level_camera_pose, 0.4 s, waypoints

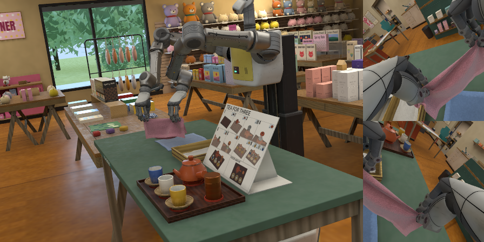R -242 421 2057, -1 100 0, -36 0 -93, 0, tips 16 34 133, 24 49 134, 6 51 135, -11 51 132. L -78 425 1994, 0 100 0, 54 0 84, 1, tips 18 -46 132, 26 -63 136, 6 -63 135, -11 -55 131. Base. Camera 593, -2 21 98, 99 11 0
R440605764499600500464500407000t500500500i500500500m500500500r500500500 L481606749500600500554500584001t500500500i500500500m500500500r500500500 B500500500

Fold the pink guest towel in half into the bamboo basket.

R449606758500600499486499401000t504536484i494482490m500488493 L493607752500600500535500594000t504467482i495525488m499513494
